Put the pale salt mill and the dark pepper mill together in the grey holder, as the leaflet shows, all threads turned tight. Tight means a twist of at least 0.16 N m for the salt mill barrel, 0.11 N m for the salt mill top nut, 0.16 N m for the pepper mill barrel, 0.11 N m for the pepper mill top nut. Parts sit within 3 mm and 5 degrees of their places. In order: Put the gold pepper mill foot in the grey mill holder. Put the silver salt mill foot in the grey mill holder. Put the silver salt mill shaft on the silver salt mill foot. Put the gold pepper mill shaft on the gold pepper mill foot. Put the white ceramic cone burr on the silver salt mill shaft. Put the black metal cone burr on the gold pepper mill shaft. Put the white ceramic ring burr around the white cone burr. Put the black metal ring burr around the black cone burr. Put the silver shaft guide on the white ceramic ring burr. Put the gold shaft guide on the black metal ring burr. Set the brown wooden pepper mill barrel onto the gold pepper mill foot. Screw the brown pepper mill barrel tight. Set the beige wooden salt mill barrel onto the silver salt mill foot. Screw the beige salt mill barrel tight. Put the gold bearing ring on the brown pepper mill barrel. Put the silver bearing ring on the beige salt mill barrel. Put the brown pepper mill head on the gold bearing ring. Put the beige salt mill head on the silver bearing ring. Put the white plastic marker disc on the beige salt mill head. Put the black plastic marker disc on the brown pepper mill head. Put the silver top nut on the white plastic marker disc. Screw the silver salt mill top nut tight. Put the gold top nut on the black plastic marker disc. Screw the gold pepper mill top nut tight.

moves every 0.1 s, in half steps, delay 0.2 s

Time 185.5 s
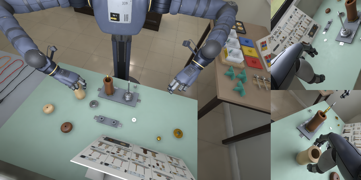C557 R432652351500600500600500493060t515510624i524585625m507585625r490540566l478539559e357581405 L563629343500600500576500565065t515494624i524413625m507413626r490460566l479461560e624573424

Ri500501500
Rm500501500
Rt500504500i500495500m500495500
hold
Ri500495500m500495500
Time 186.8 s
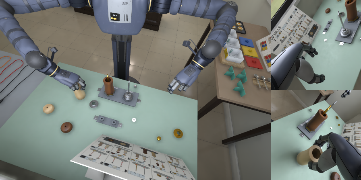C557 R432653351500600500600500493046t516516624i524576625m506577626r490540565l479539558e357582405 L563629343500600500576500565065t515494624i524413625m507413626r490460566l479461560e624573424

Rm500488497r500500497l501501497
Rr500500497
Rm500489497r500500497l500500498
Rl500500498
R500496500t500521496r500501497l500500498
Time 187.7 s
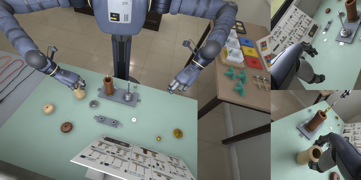C557 R432651351500600500600500493044t515516624i524576625m506576625r490541557l479540552e357581405 L563629343500600500576500565065t515494624i524413625m507413626r490460566l479461560e624573424

R546446470
R558438473r500501499l500501499
R568434477
R574432481
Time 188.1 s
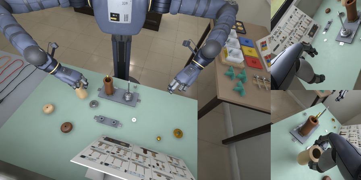C557 R440641346500600500600500493044t515516624i524576625m506576625r490542557l479541552e359578399 L563629343500600500576500565065t515494624i524413625m507413626r490460566l479461560e624572424

R576432487
R578432489
R580436493e545464452
R582438495e551460453
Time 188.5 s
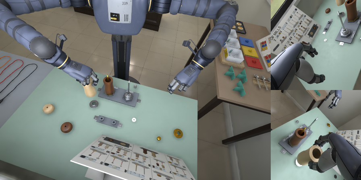C557 R456627342500600500600500493044t515516624i524576625m506576625r490542556l478542551e367573389 L563629343500600500576500565065t515494624i524413625m507413626r490460566l479461560e624572424

R582440499e554464455
R584442503e560462457
R586446507
R588448511
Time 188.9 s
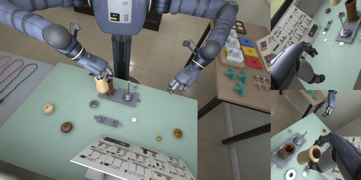C557 R473614341500600500600500493044t515516624i524576625m506576625r490542556l478542551e378565378 L563630343500600500576500565065t515494624i524413625m507413626r490460566l479461560e624572424

R586456515
R582466521
R570480525e552472481
R556492527e542476486
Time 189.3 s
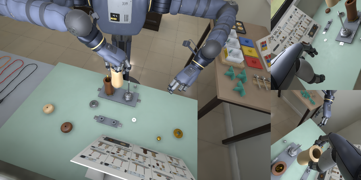C557 R492604344499600500600501493044t515516624i524576625m506576625r490542556l478542551e391558370 L563629343500600500576500565065t515494624i524413625m507413626r490460566l479461560e624572424

R540502526
R526508522
R512506512
hold
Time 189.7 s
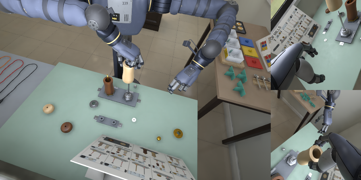C557 R503603349499600500600501493044t515516624i524576625m506576625r490542556l478542551e401553367 L563629343500600500576500565065t515494624i524413625m507413626r490460566l479461560e624572424

hold
R498500500
hold
hold
R500510502
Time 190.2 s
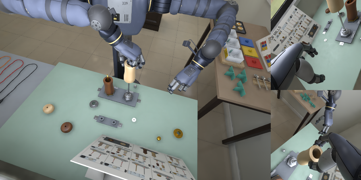C557 R504603350500600500600500493044t515516624i524576625m506576625r490542556l478542551e402553367 L563629343500600500576500565065t515494624i524413625m507413626r490460566l479461560e624572424

R502520502
R500526502
R500526500
R500530500
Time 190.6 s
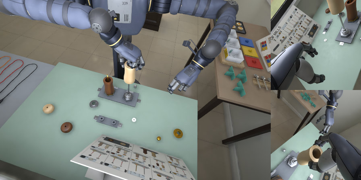C557 R504606350500600500600500493044t515516624i524576625m506576625r490542556l478542551e402555366 L563629343500600500576500565065t515494624i524413625m507413626r490460566l479461560e624572424

R500536500
R500544500e502514496
R500552500e502516496
R500564502e504526494
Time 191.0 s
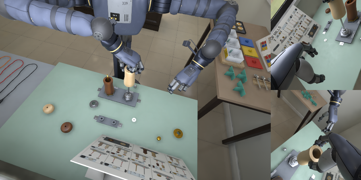C557 R504613350500600500600500493044t515516624i524576625m506576625r490542556l478542551e402558365 L563629343500600500576500565065t515494624i524413625m507413626r490460566l479461560e624572424

R498572502e506536492
R498572500e508536492
R500568500500500500500e504530494
R500560500
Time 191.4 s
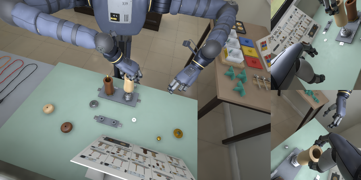C557 R504626351500600500600500493044t515516624i524576625m506576625r490542556l478542551e403563364 L563629343500600500576500565065t515494624i524413625m507413626r490460566l479461560e624572424

R500548500
R500534500
R500522500
R500516500
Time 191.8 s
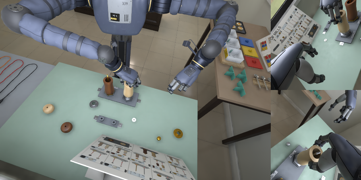C557 R504640350500600500600500493044t515516624i524576625m506576625r490542556l478542551e404570363 L563629343500600500576500565065t515494624i524413625m507413626r490460566l479461560e624572424

R498514500
R498510502
R500506500
R500504500
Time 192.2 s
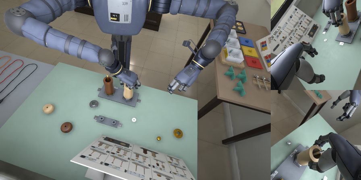C557 R504643350500600500600500493044t515516624i524576625m506576625r490542556l478542551e405572363 L563629343500600500576500565065t515494624i524413625m507413626r490460566l479461560e624572424

R500504500
hold
hold
hold
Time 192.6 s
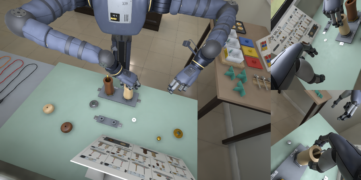C557 R504644350500600500600500493044t515516624i524576625m506576625r490542556l478542551e405573363 L563629343500600500576500565065t515494624i524413625m507413626r490460566l479461560e624572424

R500502500
R500502500500504500500
R498502500500524500500e494498502
R498502500500546500500
R498500500500558500500
R498502502500568500500
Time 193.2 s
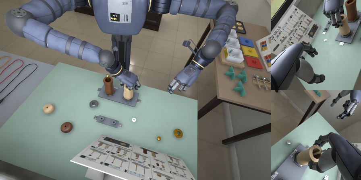C557 R504645350500600500599500486044t515516624i524576625m506576625r490542556l478542551e405573363 L563630343500600500576500565065t515494624i524413625m507413626r490460566l479461560e624573424

R500502500500580500500
R500500500500590500500
R500502500500598500500t503521496r500501500
R500502500500602500500
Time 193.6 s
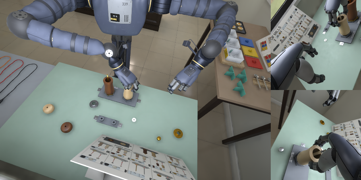C557 R504645350500600500580500441044t514517624i524575625m506576625r490542556l478542551e406576362 L563629343500600500576500565065t515494624i524413625m507413626r490460566l479461560e624573424

R500502500500604502500e592530487
R500500500500604502500
R500502502500602502500e598526497
R500502502500602502500e596492497
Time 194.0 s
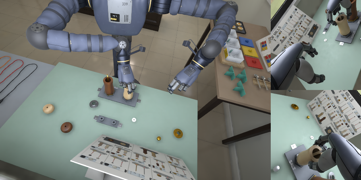C557 R504645350501600500520500402044t515516624i524575625m506576625r490543556l478542551e419584360 L563629343500600500576500565065t515494624i524413625m507413626r490460566l479461560e624573424

R500500500500604502500
R500500500500588502500e570516509
R500500502502550502500
hold
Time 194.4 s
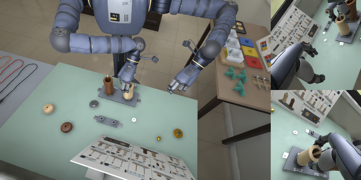C557 R504645350501600499447500415044t515516624i524575625m506576625r490543556l478542551e438587360 L563629343500600500576500565065t515494624i524413625m507413626r490460566l479461560e624572424

hold
hold
hold
Rt501513498i499494499m500494498
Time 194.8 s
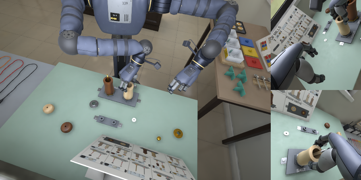C557 R504645350500600500430500428044t515516624i524575625m506576625r490543556l478542551e443589361 L563629343500600500576500565065t515494624i524413625m507413626r490460566l479461560e624572424

R500500500500498500500t500502500i500499500m500499500
Rt500499500i500501500m500501500
R500500502500498500500t500497500i500502500m500502500
R500500502500496500500t500497500i500504500m500503500
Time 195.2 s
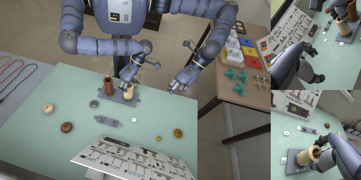C557 R504645350500600500431500428046t515516624i524576625m506577625r490543556l478542551e443588361 L563629343500600500576500565065t515494624i524413625m507413626r490460566l479461560e624572424

R500500500500490500500t500495500i500506500m500506500r500499501l500499501
R500500500500456500500t500496500r500500503e474464492
R500500500500418500500r500499504l501498505e448434487
R496500500500400500500m500501500r500497504l501499504
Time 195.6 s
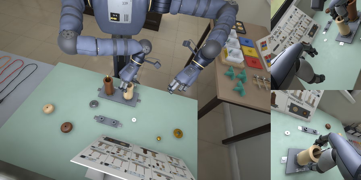C557 R504645350500600500433500425053t515512624i524580625m506580625r490543556l478541551e442588360 L563629343500600500576500565065t515494624i524413625m507413626r490460566l479461560e624572424

R496500502500396500500r500498506
R498500500500394500500l500499505
R500498500500394500500
R500498500502394500500t500501500r500500502
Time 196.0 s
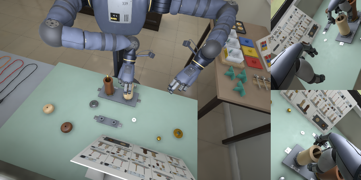C557 R504645350500600500494500400059t515510624i524583625m506584625r490540562l479540555e429577359 L563629343500600500576500565065t515494624i524413625m507413626r490460566l479461560e624572424

R500498500502396498500e422472517
R500500500500406498500r500500501e450462513
R498500500500416498500
R500498500502426498500
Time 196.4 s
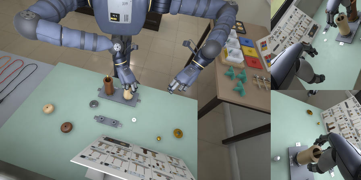C557 R504645351499600500566501425058t515510624i524583625m506584625r490540565l478539559e411572361 L563629343500600500576500565065t515494624i524413625m507413626r490460566l479461560e624573424

R500500498502438498500
R502498496500448498500
R502498496500452498500e496520500
R502498498500448500500e478568500
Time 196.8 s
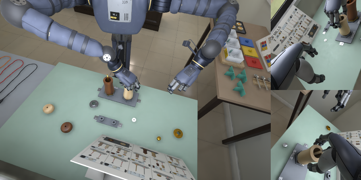C557 R504645351499600500596501471058t515510624i524583625m506584625r490540566l478539560e409562362 L563629343500600500576500565065t515494624i524413625m507413626r490460566l479461560e624571424

R500500500500438500500e482608500 Le502508502
R498500500500428498500e500618500
R498502500502420500500
R500502500500408500500
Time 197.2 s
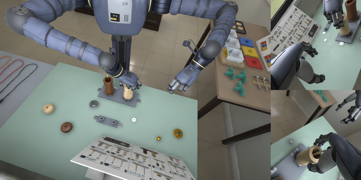C557 R504645350499600499600501504058t515510624i524583625m506584625r490540566l478539560e407574362 L563630343500600500576500565065t515494624i524413625m507413626r490460566l479461560e624573424

R502500500500400500500
R502500500500396500500
R502500500500394500500e604498489
R500500500498394502500
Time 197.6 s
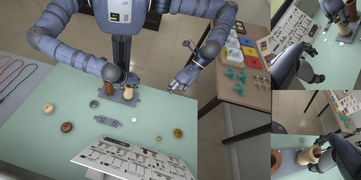C557 R504645350500600500573500568058t515510624i524583625m506584625r490540566l478539560e416588361 L563629343500600500576500565065t515494624i524413625m507413626r490460566l479461560e624573424

R500500500496394502500
R500500500498394502500e598482507
R500500498498394502500
R500498498496394502500
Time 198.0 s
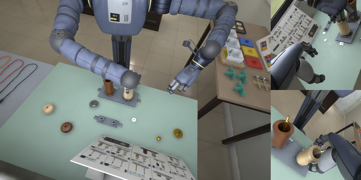C557 R504645350501600500504500600058t515510624i524583625m506584625r490540566l478539560e438588360 L563629343500600500576500565065t515494624i524413625m507413626r490460566l479461560e624573424

R498500498496394502500e556476511
R498500498496394502500
R498500498498410502500
R500500500498450502500
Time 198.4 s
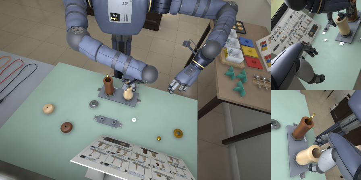C557 R504645351501600501433500574058t515510624i524583625m506584625r490540566l478539560e453584362 L563630343500600500576500565065t515494624i524413625m507413626r490460566l479461560e624573424

hold
hold
hold
hold
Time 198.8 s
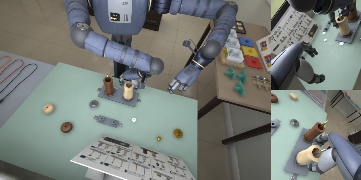C557 R504645351500600500409500541058t515510624i524583625m506584625r490540566l478539560e456581363 L563629343500600500576500565065t515494624i524413625m507413626r490460566l479461560e624573424

Rt500505500i500495500m500495500
R500500500500502500500
Rt500505500i500495500m500495500
R498500500500502500500t500504500i500495500m500495500
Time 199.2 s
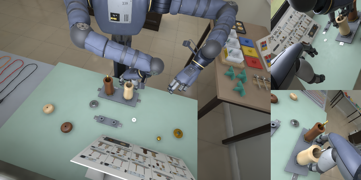C557 R504645350500600500409500541054t515512624i524581625m506581625r490540566l478539560e456581363 L563629343500600500576500565065t515494624i524413625m507413626r490460566l479461560e624573424

R498498500500504500500t500504500i500495500m500495500
Rt500499500i500500501m500495500
R500500500500502500500t501507499i500498500m500497499
R500500500500510500500t501515498i499494499m500494498r500500497l501501498
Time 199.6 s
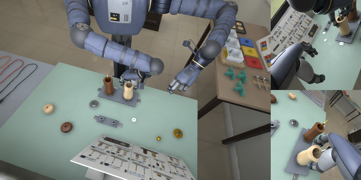C557 R504645350500600500410500543047t515515624i524577625m506577626r490540566l478539560e456581363 L563629343500600500576500565065t515494624i524413625m507413626r490460566l479461560e624573424

R500500500500546500500t502522496i499490498m500492497
R500500500500586500500m500491497r500500497l501501497
R500500500500606500500t502521496i499489498m500489497r500500497l501500497
R498500500500610498500r500500497e444522487
